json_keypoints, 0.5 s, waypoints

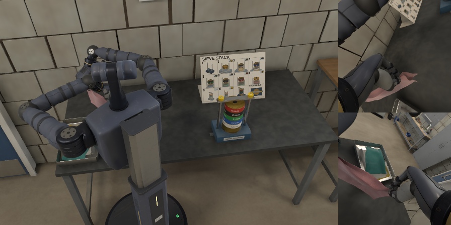R 583 -51 218, -1 2 -100, -22 97 3, 0, tips 17 29 124, 24 44 123, 6 45 124, -10 43 56, -22 42 51. L 395 -116 218, 0 -3 -100, -23 97 -3, 0, tips 16 -29 123, 20 -44 123, 6 -42 123, -10 -43 56, -22 -42 51. Base. Camera -829 376 1324, 59 -42 -69, -61 -80 -3
{"right": {"points": [583.9, -53.5, 338.4, 585.0, -60.4, 218.2, 580.6, -40.9, 218.7], "thumb": [17.2, 29.5, 123.7], "index": [23.7, 43.7, 123.4], "middle": [6.0, 44.8, 124.1], "ring": [-10.2, 43.4, 55.7], "little": [-21.9, 41.9, 50.8]}, "left": {"points": [394.4, -112.7, 337.8, 392.4, -106.0, 217.6, 396.9, -125.5, 218.1], "thumb": [16.0, -29.0, 123.1], "index": [20.3, -43.5, 122.9], "middle": [6.3, -42.1, 123.0], "ring": [-10.4, -43.3, 55.6], "little": [-21.9, -41.9, 51.1]}, "base": [0.0, 0.0, 0.000]}

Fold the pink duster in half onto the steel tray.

{"right": {"points": [583.9, -56.9, 338.4, 585.0, -63.6, 218.1, 580.6, -44.1, 218.7], "thumb": [17.0, 49.9, 117.4], "index": [19.9, 36.3, 119.9], "middle": [5.1, 36.5, 118.6], "ring": [-10.4, 43.7, 55.6], "little": [-21.5, 41.9, 50.8]}, "left": {"points": [394.7, -115.1, 337.7, 392.7, -108.3, 217.5, 397.3, -127.7, 217.9], "thumb": [17.6, -47.6, 117.2], "index": [19.6, -36.7, 119.4], "middle": [4.3, -36.0, 119.0], "ring": [-10.6, -43.7, 55.3], "little": [-21.5, -41.8, 51.2]}, "base": [-9.0, -0.4, 0.088]}
